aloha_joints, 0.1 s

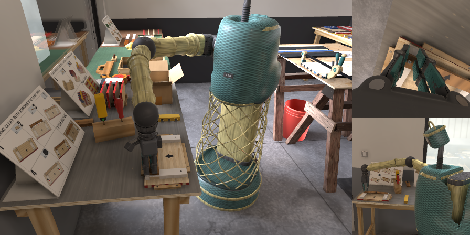R joints 100 12 68 60 109 78 -94, 943 11 62, 0 0 -100, -66 -75 0, 20. Torso joints 612. Base. Camera 1473 478 695, -72 -47 -51, -55 83 0
[1.742, 0.205, 1.182, 1.047, 1.902, 1.355, -1.642, 0.18, 0.612, 0.000, 0.000, 0.000]

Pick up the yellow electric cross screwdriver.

[1.748, 0.206, 1.184, 1.047, 1.904, 1.361, -1.643, 0.18, 0.612, 0.000, 0.000, 0.000]
